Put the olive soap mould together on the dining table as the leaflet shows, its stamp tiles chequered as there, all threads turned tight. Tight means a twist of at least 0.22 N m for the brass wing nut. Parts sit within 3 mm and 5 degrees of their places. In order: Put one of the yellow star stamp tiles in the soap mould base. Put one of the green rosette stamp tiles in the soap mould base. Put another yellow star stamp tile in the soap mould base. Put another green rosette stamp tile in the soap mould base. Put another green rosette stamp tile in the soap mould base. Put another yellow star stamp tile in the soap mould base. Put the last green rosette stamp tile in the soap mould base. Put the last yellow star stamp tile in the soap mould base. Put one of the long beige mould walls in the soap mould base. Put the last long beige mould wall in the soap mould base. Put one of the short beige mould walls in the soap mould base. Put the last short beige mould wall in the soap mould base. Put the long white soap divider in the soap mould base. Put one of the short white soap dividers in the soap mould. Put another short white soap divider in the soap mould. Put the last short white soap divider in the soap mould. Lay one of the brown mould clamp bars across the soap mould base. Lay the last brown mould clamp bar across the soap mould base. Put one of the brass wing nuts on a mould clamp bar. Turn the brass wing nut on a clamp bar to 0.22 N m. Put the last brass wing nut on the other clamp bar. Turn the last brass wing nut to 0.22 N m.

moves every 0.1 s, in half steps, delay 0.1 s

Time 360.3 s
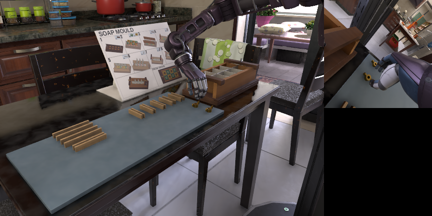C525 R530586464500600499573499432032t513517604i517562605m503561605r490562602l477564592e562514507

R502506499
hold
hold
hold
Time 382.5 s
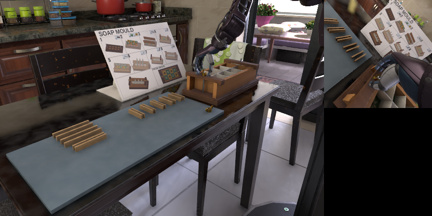C525 R539573488500600500415500553035t512514605i518560605m504563606r489564602l476563592e590492523

hold
hold
hold
R499484498
R499468498t500501500m500499500r500498500l500499500
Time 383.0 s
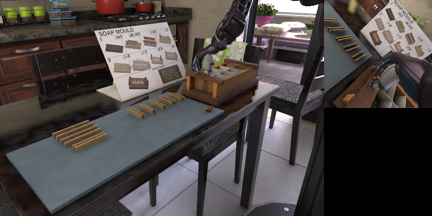C525 R539572488501600500415500553035t512516604i518563605m504563606r489564602l476565592e590492523

R502466499501494502500t501505500i500498500m500498500
R504474499499486502500t501500500i500501500m500499500
R504484501499476502500t500500501i500499500
R505490503499468504500t500499500
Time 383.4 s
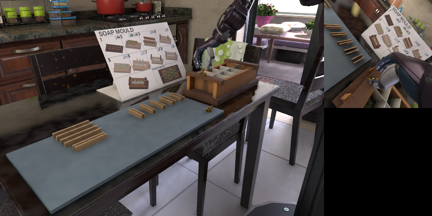C525 R539566488499600500411499547032t513518604i518562605m504562605r490562602l476564592e595488524

R505492503499464504500
R505492503499464504500
R505492503497464505500
R507492502497462505500
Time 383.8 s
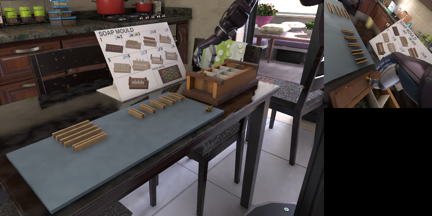C525 R540564489496600498402496518032t513517604i518561605m504562605r490562602l476564592e604480523

R507494502497462505500
R504494501497462505500
R504494501497462505500
R504494501497462505500
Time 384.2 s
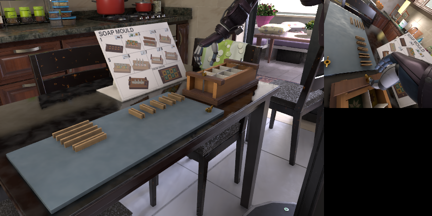C525 R541563490493600495401492490032t513517604i518561605m504562605r490562602l476564592e609476522

R504494501497462503500
R504494501497464503500
R506494500497464503500
R506494498495462504500
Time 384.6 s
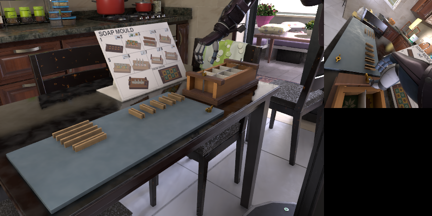C525 R542562490492599491406490467032t513517604i518561605m504562605r490562602l476564592e609473522

R506494498495462504500
R505494496497462503500
R505494494497462503500
R505494494497462503500
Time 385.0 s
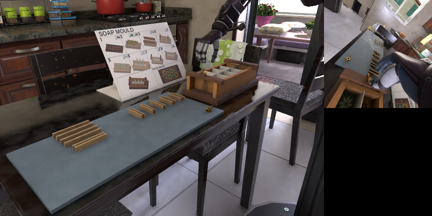C525 R544561490493599486420486442032t513517604i518561605m504562605r490562602l476564592e608472521

R506494492497464503500
R507492488497464503500
R507492481499462502500
R505494476499462504500
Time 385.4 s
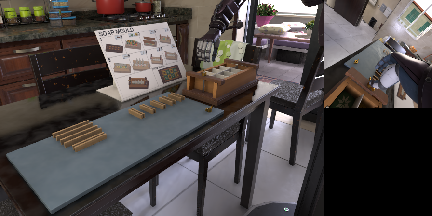C525 R546559488496598482442482420032t513517604i518561605m504562605r490562602l476564592e604473521

R505500467501462504500
R503504462502464506500
R502510456504464505500
R499516454505464503500
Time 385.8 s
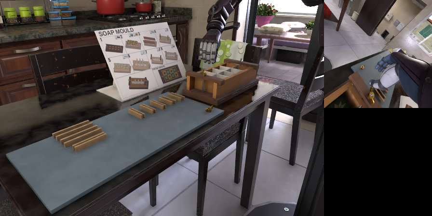C525 R547559482496598481464481409032t513517604i518561605m504562605r490562602l476564592e600474521

R496522456507462502500
R492524459507462502500
R493524462505464503500
R494524464504464501500
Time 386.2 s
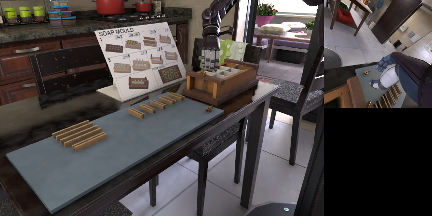C525 R546564473500599485492485401032t513517604i518561605m504562605r490562602l476564592e591479521

R493526467506464500500
R493528467507462502500
R493526469507462502500
R493526469507464502500
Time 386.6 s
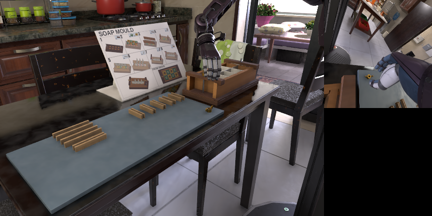C525 R545570466502599490519489402032t513517604i518561605m504562605r490562602l476564592e583490521

R491528469505464503500
R491528469505464503500
R492528471507464502500
R494530471507464502500
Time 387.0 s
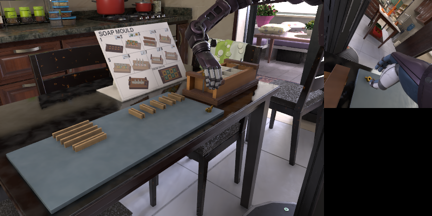C525 R543576460502600494545494411032t513517604i518561605m504562605r490562602l476564592e577504518

R494530471506464505500
R494530473506464505500
R494528479505470503500
R495526483503476503500e475522478
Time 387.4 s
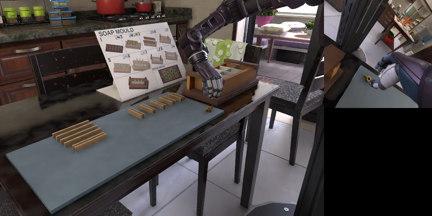C525 R541583455501600499567499426032t513517604i518561605m504562605r490562602l476564592e570517512

R499522490e482508487
R501518496501496502500e492504494
R502512499e497502497
R502506499
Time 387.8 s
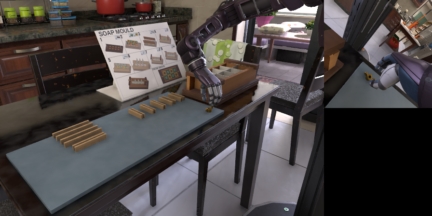C525 R541588453500600500573500432032t513517604i518561605m504562605r490562602l476564592e567520509

R501502498
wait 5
R502500499
hold
hold
hold
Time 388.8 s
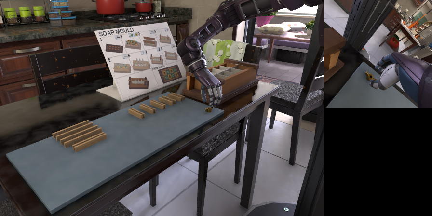C525 R541588454499600500573500431032t513517604i518561605m504562605r490562602l476564592e567520509

R501508498
R501518498502498499500
R501526498
R499526498t500505500i500496500m500495500r500494500l501496500
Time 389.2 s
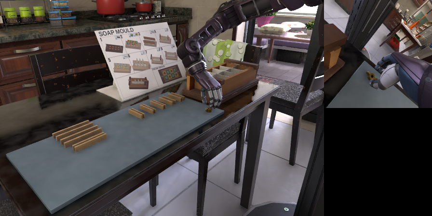C525 R541592453500600500573500432032t513517604i518561605m504562605r490562602l476564592e566522508

R500520500
R502514499i500496500m500494500r500494500l500496500
R501508498t500504500i500496500m500494500r500494500l500496500
Ri500496500m500494500r500494500l500495500
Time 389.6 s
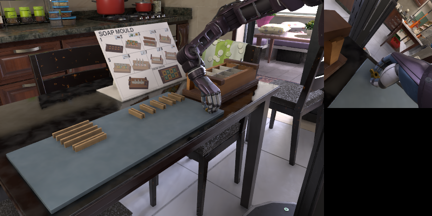C525 R541595453500600500573500432021t513522604i518556605m504555606r489554602l477559592e566524507

Rt500504500i500496500m500494499r500494500l500495500
Rt500504500i500496500m500494499r500494500l500494500
Rt499504500i500496500m500495500r500494500l500494500
Rt499499500i500496500m499500500r500494500l500494500
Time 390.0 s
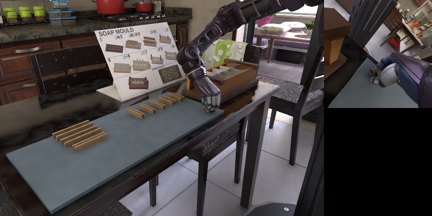C525 R541595453500600500573500432013t513525605i518552605m504550605r489548603l477553592e566524507

Rt500502500i500499500m500499500r500498500l500495500
Rt500508498i500498499m500498499
R502498499i500499499
R502490499t500506498
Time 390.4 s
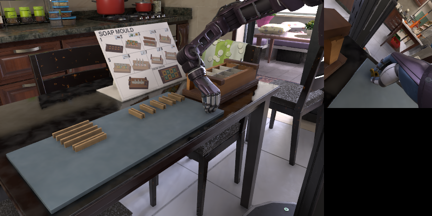C525 R541595453500600500573500432012t513526605i518551605m503549606r489545603l477547592e566524507

R504476499500502500500i500497499
R514450504503510503500
R527430513508518506500
R542414523510526507500t500506498
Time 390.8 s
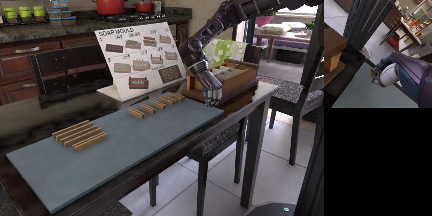C525 R544586455497600503568504427012t513526604i518552605m503550606r489545603l477547592e569516512

R551410531513532509500t500507498i499496499m500497498l500499500
R556412542512534507500m500496498
R557422552509536504500
R558432563507538502500
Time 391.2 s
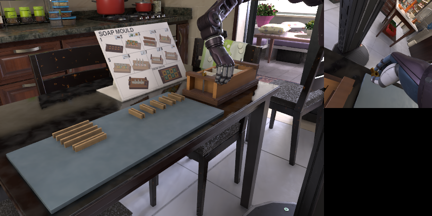C525 R553569463494599512551514415012t513526604i517552605m503549605r489545603l477546592e579498520

R560442572504538501500e600374500
R561456580502538499500e607398490
R560468587498538499500
R560478591495536497500
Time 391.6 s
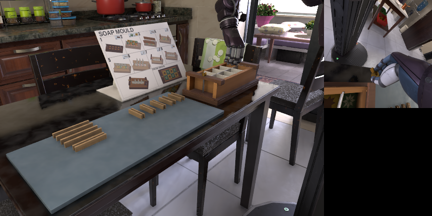C525 R568557482497599515521516404011t513526604i517552605m503549605r489545603l477546592e606468520

R556486594495536497500
R553492597495536497500e587492483
R551498598494534500500
R550504600492532500500
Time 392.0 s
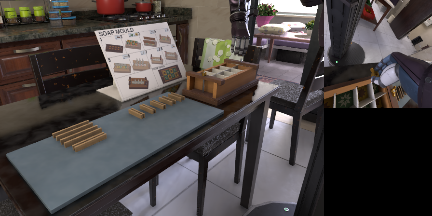C525 R579555503501599510495510401011t513526604i517552605m503549605r489545603l477546592e625465516

R546508601491534498500
R540512603492534500500
R536516604492534500500e520546511
R532522603492534500500e507556517
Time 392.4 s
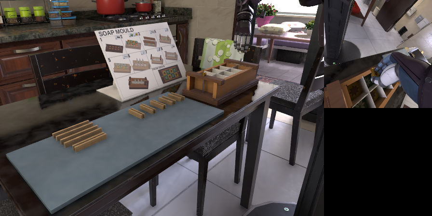C525 R589558526502600502470502405011t513526604i517552605m503549605r489545603l477546592e633472517

R524526599494532500500e492560521
R514528579496524501500
R505528553496518501500
R501524527
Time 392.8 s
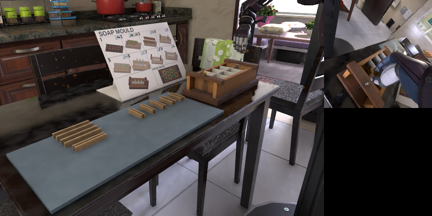C525 R593563542500600497453497412011t513526604i517552605m503549605r489545603l477546592e631481520

R498520507
R498514499
R497508497
hold
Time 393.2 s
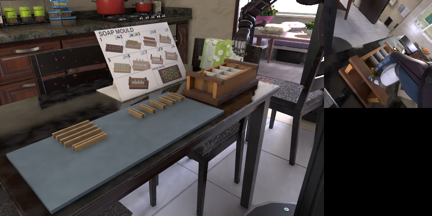C525 R593567544500600496451497413011t513526604i517552605m503549605r489545603l477546592e629486521

hold
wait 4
R497498497
hold
hold
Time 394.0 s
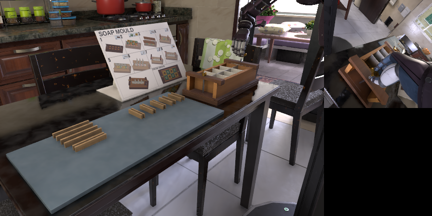C525 R592567544500600496451497413011t513526604i517552605m503549605r489545603l477546592e629486521

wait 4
Ri500495498m500498499e488496503
Re476482503
Re462474505
Re456476506
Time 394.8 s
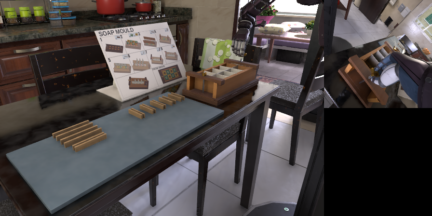C525 R592567544500600496451497413011t513526604i517551605m503549605r489545603l477546592e627485522

Re456478504
Re454484505
Re451486504
Re451488502
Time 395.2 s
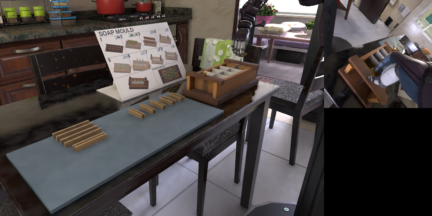C525 R592567544500600496451497413011t513526604i517551605m503549605r489545603l477546592e618479522

Re451492502
Re452496501
Re452498499
Re454502499
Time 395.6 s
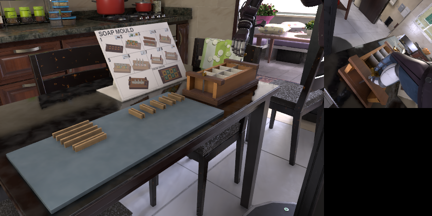C525 R592567544500600496451497413011t513526604i517551605m503549605r489545603l477546592e607477522

Rt499506499e454506499
Re454510499
R499500496e458512498
R501502496e473512500
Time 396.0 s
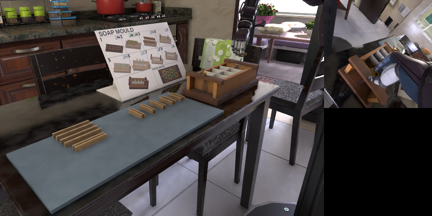C525 R592567544500600496451497413012t512526604i517551605m503549605r489545603l477546592e598477522

R499504496497500503500
R499506498
R499508498497500503500
R499510498
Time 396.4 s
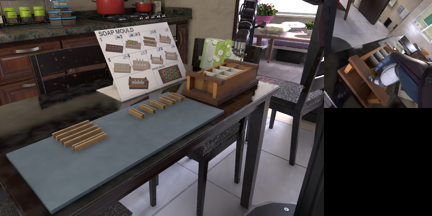C525 R592569544499600495451495413012t512526605i517551605m503549605r489545603l477546592e594479522

R499512496
R499514496
R499514496500502500500
R499508496500508500500t501508498i500496499
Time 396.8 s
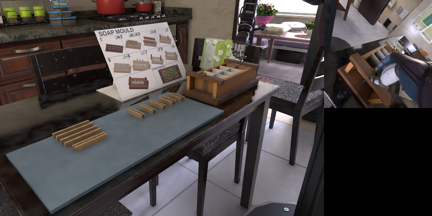C525 R592572544498600494451494413012t512526605i517551605m503549605r489545603l477546592e594483523

R499502496500518500500
R499500496500542500500
R499500496500566500500
R499500496500584500500i500497499r500498499
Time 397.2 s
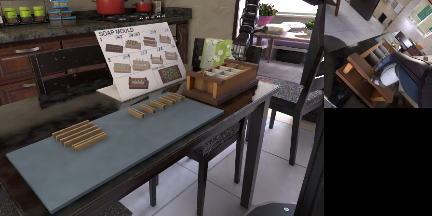C525 R592572544497600494438493422012t512526605i518550605m503549605r489546603l477546592e595482523

R499500496502596499500
R499500496502600499500
R499500496500602500500
R499500496501604502500
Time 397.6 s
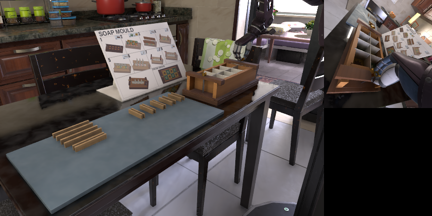C525 R592572544494600498401494488012t512526605i518550605m503549605r489546603l477546592e602472521

R499500496501602502500
R499500496500568500500
R499500496499528498500t503508498r501497499
hold
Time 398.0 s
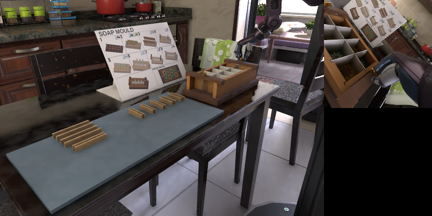C525 R592572544493600502410493544011t512527604i518551605m503550605r489546603l477546592e607467519

hold
Rt502505499
Rt500502500i500498500m500499500r500499499
Rt500499500i500501500m500501500r500501500l500501500
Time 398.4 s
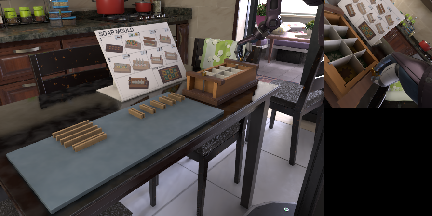C525 R592572544494600502412494547012t513526605i518552605m503550606r489546603l477546592e607467519

Rt500497500i500503500m500503500r500503500l500503500
Rt500495500i500505500m500505500r500504500l500505500
Rt500487500i500514500m500511499r499520500l500520500
Rt500487500m500516499r500521499l500520500
Rm501512500r501515499
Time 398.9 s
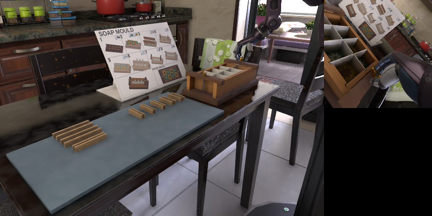C525 R592573544494600502411494546030t513518605i518562605m503559605r489559603l476559593e607467519

Rm501506500r501505499l500506499
R499498498
hold
Rl500501500
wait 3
R479496492498500494500
